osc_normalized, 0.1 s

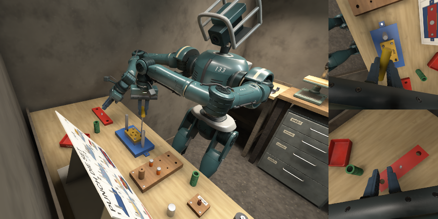R 513 -340 100, 56 -27 -79, -44 -90 0, 18. L 450 -67 193, 0 0 -100, 87 -49 0, 16. Base. Camera 832 463 594, -60 -62 -50, -76 64 11

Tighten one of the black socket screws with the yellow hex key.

[0.000, 0.000, 0.000, 0.000, 0.000, 0.000, 0.68, 0.000, 0.000, 0.000, 0.000, 0.000, -0.319, 0.99, 0.000, 0.000, 0.000]
